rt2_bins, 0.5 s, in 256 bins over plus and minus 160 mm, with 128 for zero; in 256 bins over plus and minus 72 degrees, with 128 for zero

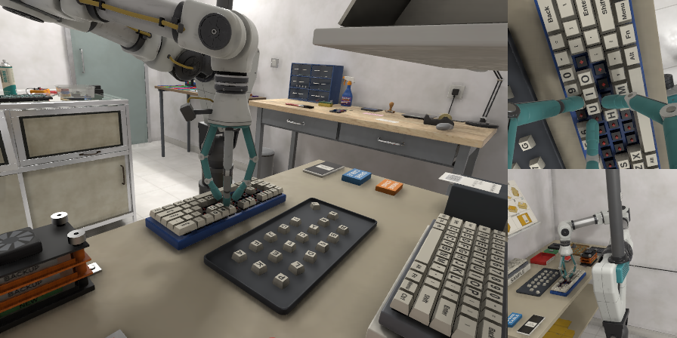R 417 -371 50, 0 0 -100, -69 72 0, 24, tips 0 -18 199, 16 10 200, -16 9 200. Base. Camera 802 -766 300, -60 73 -33, 76 65 7

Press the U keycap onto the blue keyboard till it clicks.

0 128 128 131 128 128 128 219 128 128 128 128 128 128 128 128 128 128 128 128
